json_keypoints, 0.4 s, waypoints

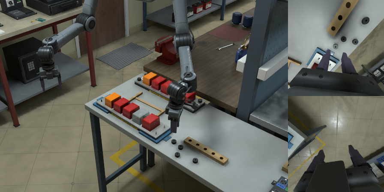R 541 -246 122, 0 0 -100, 73 -68 0, 80. L 471 488 102, 1 0 -100, 97 23 1, 37. Base. Camera 1625 1054 1154, -70 -45 -56, -53 85 -1
{"right": {"points": [540.6, -245.4, 242.0, 503.9, -211.6, 121.9, 577.2, -279.7, 122.0]}, "left": {"points": [470.3, 487.8, 221.9, 498.9, 494.6, 102.1, 443.1, 481.2, 101.8]}, "base": [0.0, 0.0, 0.000]}

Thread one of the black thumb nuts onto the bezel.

{"right": {"points": [540.4, -245.1, 182.9, 503.9, -211.7, 62.7, 577.3, -279.5, 63.1]}, "left": {"points": [470.8, 486.8, 156.8, 498.6, 492.1, 36.7, 442.2, 481.7, 36.9]}, "base": [0.0, 0.1, 0.000]}
